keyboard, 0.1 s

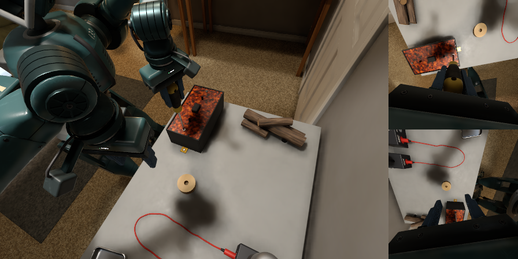R -152 328 160, 0 100 6, -99 -1 13, 55. L -98 379 365, 0 100 1, -77 1 -63, 32. Base. Camera 628, -9 82 56, 99 11 0

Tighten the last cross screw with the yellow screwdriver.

L> f1 e13 x32
